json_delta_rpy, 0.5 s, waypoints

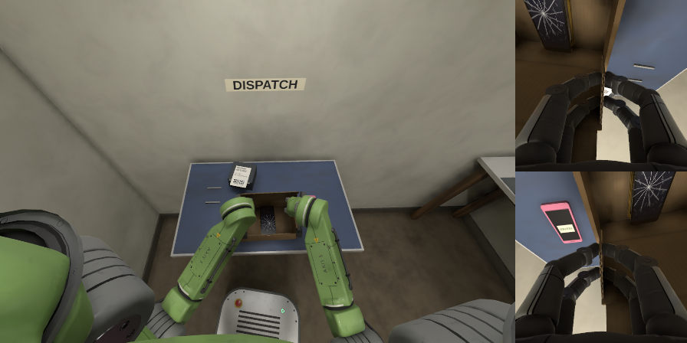R 461 -84 931, 51 6 -86, -4 100 4, 0, tips 19 -6 147, 18 7 146, -18 7 147, -18 -6 146. L 425 118 934, 50 12 -86, -29 96 -4, 0, tips 19 8 146, 18 -5 145, -18 -6 146, -18 7 146. Base. Camera 103 10 1623, 58 8 -81, 14 -99 0

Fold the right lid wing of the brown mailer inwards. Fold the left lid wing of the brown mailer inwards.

{"right": {"position": {"x": -33.3, "y": -9.0, "z": -41.4}, "rotation": {"roll": 2.1, "pitch": -26.3, "yaw": 2.1}, "thumb": {"thumb_x": -0.1, "thumb_y": 17.8, "thumb_z": -9.0}, "index": {"index_x": 0.0, "index_y": -20.8, "index_z": -11.5}, "middle": {"middle_x": 0.0, "middle_y": -25.8, "middle_z": -15.1}, "ring": {"ring_x": 0.0, "ring_y": 22.6, "ring_z": -12.8}}, "left": {"position": {"x": -34.0, "y": -3.4, "z": -42.8}, "rotation": {"roll": 7.3, "pitch": -25.6, "yaw": -4.7}, "thumb": {"thumb_x": -0.2, "thumb_y": -18.1, "thumb_z": -9.5}, "index": {"index_x": 0.0, "index_y": 20.2, "index_z": -11.6}, "middle": {"middle_x": 0.0, "middle_y": 23.1, "middle_z": -13.3}, "ring": {"ring_x": 0.0, "ring_y": -23.0, "ring_z": -13.0}}, "base": {"forward": 0.1, "left": 0.1, "turn_left": 0.0}}
